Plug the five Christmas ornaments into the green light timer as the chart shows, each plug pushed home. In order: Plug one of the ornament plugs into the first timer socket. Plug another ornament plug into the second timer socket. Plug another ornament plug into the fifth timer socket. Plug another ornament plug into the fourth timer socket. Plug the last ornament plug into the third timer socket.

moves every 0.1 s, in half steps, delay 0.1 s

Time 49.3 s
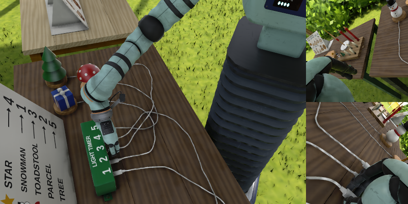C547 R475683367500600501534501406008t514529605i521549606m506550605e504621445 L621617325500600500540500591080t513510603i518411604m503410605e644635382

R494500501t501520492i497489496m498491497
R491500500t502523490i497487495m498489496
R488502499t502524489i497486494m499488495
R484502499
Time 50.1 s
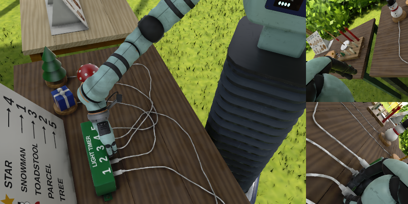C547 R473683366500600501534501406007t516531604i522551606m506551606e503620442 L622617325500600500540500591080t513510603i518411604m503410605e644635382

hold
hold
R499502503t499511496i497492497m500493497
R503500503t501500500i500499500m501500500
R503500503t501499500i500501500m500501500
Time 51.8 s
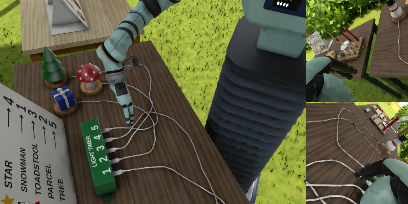C547 R486665397499600500533501406081t513493604i520588605m506587606e506614486 L621617325500600500540500591080t513510603i518411604m503410605e644635382

R528484571e522474567
R523486555e517476552
R517490541e512480536
R508496523e507488519
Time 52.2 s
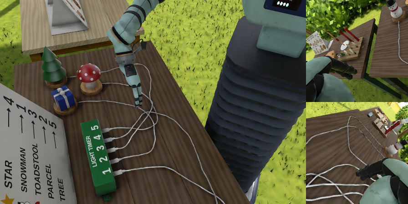C547 R491661411499600500533501406081t513490603i520587605m506590606e510610499 L621617325500600500540500591080t513510603i518411604m503410605e644635382

R503500507502500499500
hold
hold
hold
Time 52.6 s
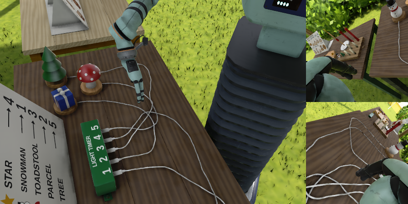C547 R492661413500600501533501406081t513490603i520587605m506590606e510609499 L621617325500600500540500591080t513510603i518411604m503410605e644635382

hold
hold
hold
hold
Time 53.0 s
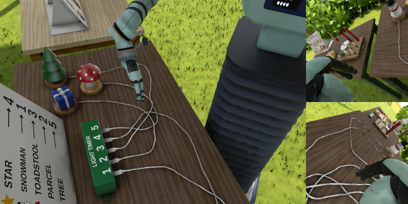C547 R492661413500600501533501406081t513490603i520587605m506590606e510609499 L621617325500600500540500591080t513510603i518411604m503410605e644635382

hold
hold
hold
hold
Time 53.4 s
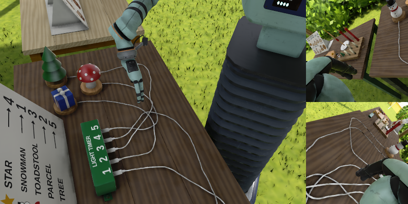C547 R492661413500600501533501406081t513490603i520587605m506590606e510609499 L621617325500600500540500591080t513510603i518411604m503410605e644635382

done
